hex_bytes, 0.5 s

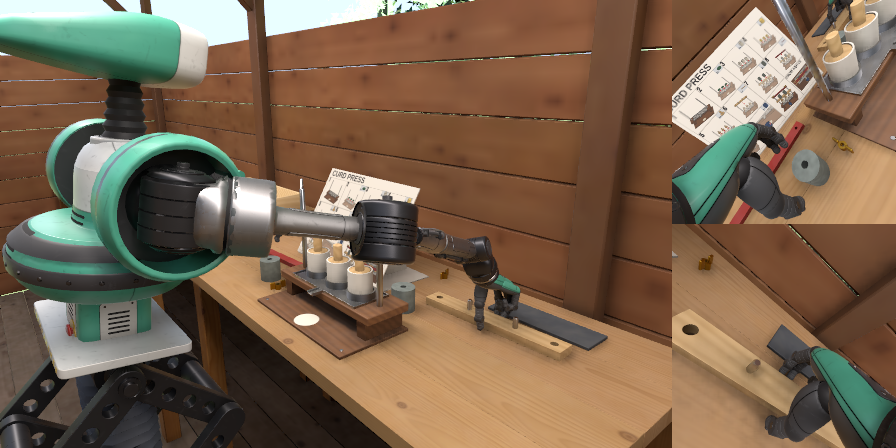R 337 535 1011, 0 100 0, 78 0 62, 59, tips 15 10 124, 24 84 126, 6 84 125, -10 40 66, -22 39 60. L -223 432 1332, 0 100 0, -98 0 -22, 70, tips 15 -4 124, 24 -89 126, 6 -89 126, -10 -40 66, -21 -40 59. Base. Camera 553, -1 28 96, 100 3 0

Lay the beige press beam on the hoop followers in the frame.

8008008008008008007F37FF84E8007FA7BF80A8007BE800800800800800800800800800800800800800451800800800800800800800800800800800800800800800800800800
